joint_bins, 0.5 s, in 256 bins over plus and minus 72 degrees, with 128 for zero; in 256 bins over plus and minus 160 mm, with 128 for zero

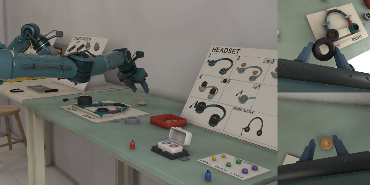R joints 82 12 -73 36 -117 49 14, 782 -142 69, 69 15 -71, 22 -98 1, 49. L joints 58 19 -32 102 -126 99 6, 540 63 144, 42 -44 -79, -72 -70 0, 58. Torso joints 267. Camera -391 -1225 349, 72 67 -18, 68 -73 1

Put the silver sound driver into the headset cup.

125 124 128 118 130 123 122 133 128 128 128 128 128 128 128 114 128
